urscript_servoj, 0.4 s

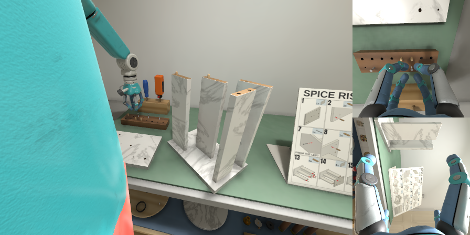R joints -13 22 -28 110 -76 25 133, 351 -80 168, 59 81 -1, 57 -41 71, 126, tips 0 -86 115, 86 0 115, 0 86 115, -86 0 115. L joints 49 96 -106 74 126 -41 -29, 254 707 109, -2 0 -100, -100 -1 2, 20, tips 0 16 123, 17 0 123, 0 -17 123, -16 0 123. Torso joints 620. Base. Head 59 30. Camera 122 78 400, 45 74 -50, 86 -52 0
servoj([-0.2299, 0.3764, -0.4883, 1.9282, -1.3183, 0.4365, 2.3185]) # right
rq_move(0) # right
set_thumb([0.000, -0.086, 0.115]) # right
set_index([0.086, 0.000, 0.115]) # right
set_middle([0.000, 0.086, 0.115]) # right
set_ring([-0.086, 0.000, 0.115]) # right
servoj([0.8568, 1.6692, -1.8434, 1.2926, 2.2033, -0.7168, -0.5013]) # left
rq_move(215) # left
set_thumb([0.000, 0.016, 0.123]) # left
set_index([0.017, 0.000, 0.123]) # left
set_middle([0.000, -0.017, 0.123]) # left
set_ring([-0.016, 0.000, 0.123]) # left
set_torso([0.620])
set_base([0.000, 0.000, 0.0000])
set_head([1.0293, 0.5223])

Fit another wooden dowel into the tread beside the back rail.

set_middle([0.000, 0.087, 0.114]) # right
servoj([0.8489, 1.6805, -1.8445, 1.3047, 2.2047, -0.7097, -0.4951]) # left
rq_move(214) # left
set_thumb([0.000, 0.017, 0.123]) # left
set_ring([-0.017, 0.000, 0.124]) # left
set_head([1.0274, 0.5232])
